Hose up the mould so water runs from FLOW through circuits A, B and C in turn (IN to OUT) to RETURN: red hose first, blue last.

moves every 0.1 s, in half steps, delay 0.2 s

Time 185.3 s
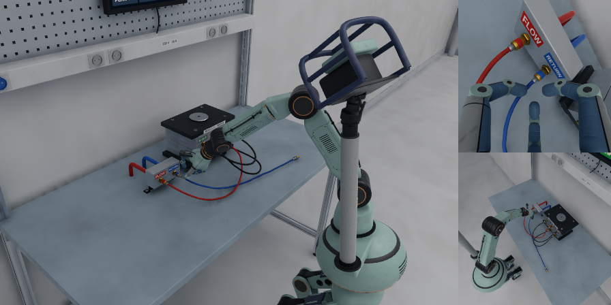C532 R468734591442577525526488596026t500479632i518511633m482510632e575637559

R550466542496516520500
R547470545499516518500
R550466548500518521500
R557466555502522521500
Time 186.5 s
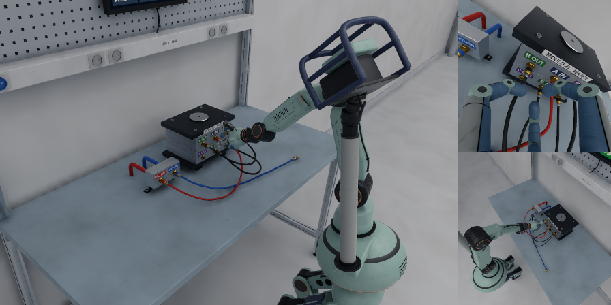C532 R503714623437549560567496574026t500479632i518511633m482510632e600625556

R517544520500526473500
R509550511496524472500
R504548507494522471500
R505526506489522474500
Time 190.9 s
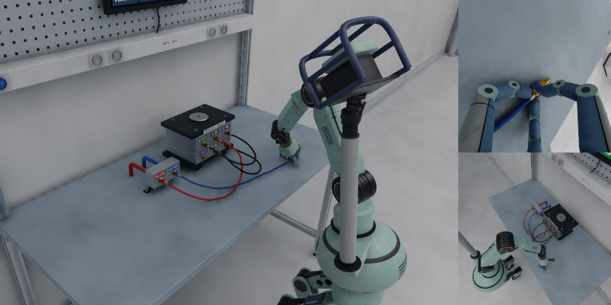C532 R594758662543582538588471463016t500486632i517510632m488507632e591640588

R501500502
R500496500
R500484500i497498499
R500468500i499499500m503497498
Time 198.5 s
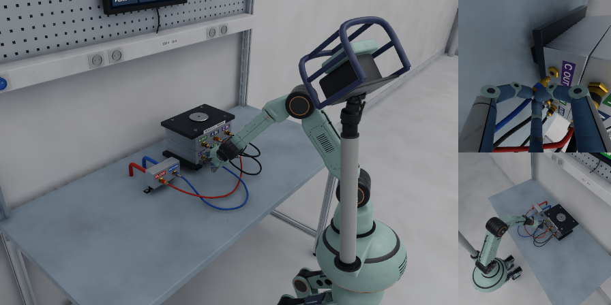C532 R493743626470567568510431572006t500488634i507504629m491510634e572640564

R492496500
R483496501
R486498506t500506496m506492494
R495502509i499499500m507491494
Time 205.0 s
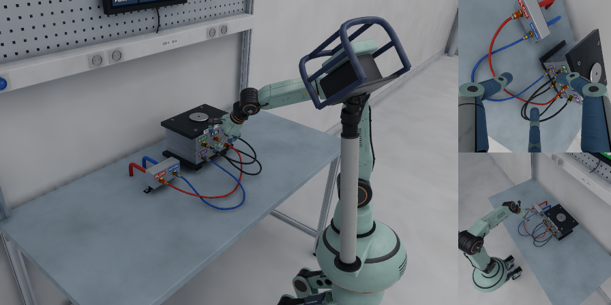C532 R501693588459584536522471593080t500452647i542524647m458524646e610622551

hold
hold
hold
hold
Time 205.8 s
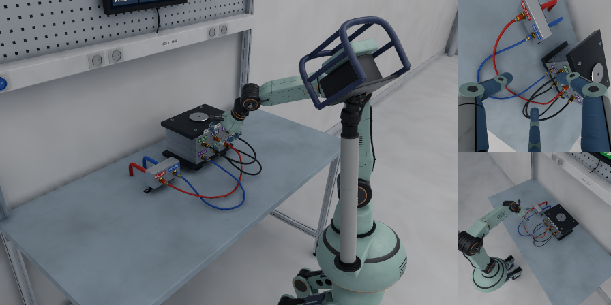C532 R501692588459585534522473594080t500452647i542524647m458524646e611622550

hold
hold
hold
hold
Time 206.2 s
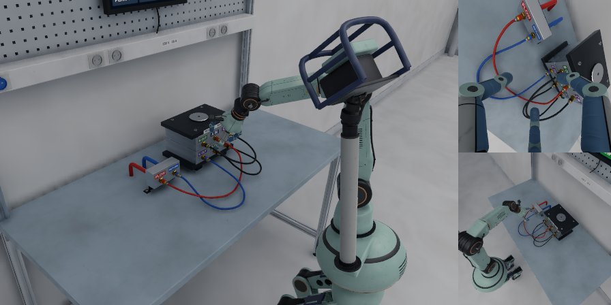C532 R501692588459585534522473594080t500452647i542524647m458524646e611622550

done
